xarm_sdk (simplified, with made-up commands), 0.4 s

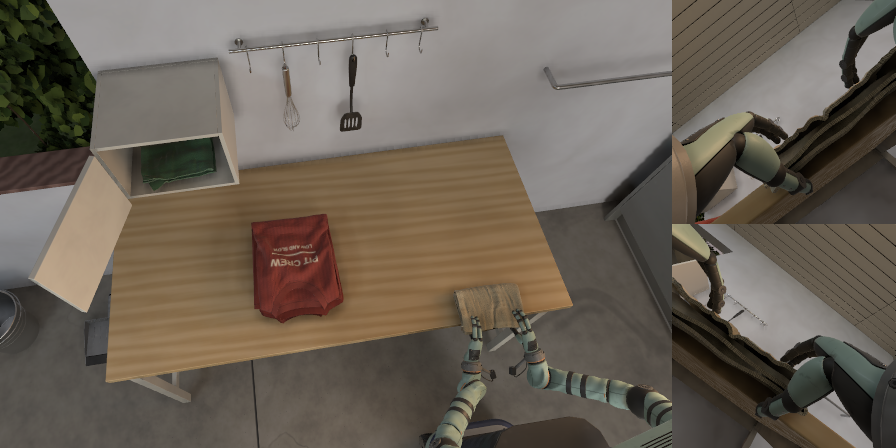R 495 -73 806, 94 22 -26, 26 0 96, 61, tips 13 3 106, 17 75 105, 3 78 105. L 493 66 804, 95 -20 -26, -27 0 -96, 62, tips 13 -2 106, 18 -75 106, 3 -79 105. Base. Camera 145 582 2335, 46 -7 -89, -15 -99 0
right.set_servo_cartesian([494.8, -72.9, 805.7, 104.9, -3.2, 102.3])
right.set_gripper_position(644)
right.move_thumb(12.9, 2.9, 105.5)
right.move_index(17.5, 75.1, 105.5)
right.move_middle(3.3, 78.0, 105.4)
left.set_servo_cartesian([492.9, 65.7, 804.1, -105.2, -3.0, -100.9])
left.set_gripper_position(655)
left.move_thumb(12.6, -2.4, 106.0)
left.move_index(17.7, -74.9, 105.8)
left.move_middle(3.4, -79.5, 105.2)
base.move(0.0, 0.0, 0.0)

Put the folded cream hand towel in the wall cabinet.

right.set_servo_cartesian([495.3, -72.3, 809.6, 103.6, -2.9, 102.4])
right.set_gripper_position(551)
right.move_thumb(12.9, 7.1, 104.7)
right.move_index(17.5, 70.2, 105.4)
right.move_middle(3.4, 70.2, 105.3)
left.set_servo_cartesian([493.4, 66.0, 808.5, -103.9, -2.6, -101.0])
left.set_gripper_position(563)
left.move_thumb(12.6, -6.3, 104.4)
left.move_index(17.7, -70.2, 105.6)
left.move_middle(3.4, -71.7, 105.2)
base.move(0.0, -0.1, 0.0)
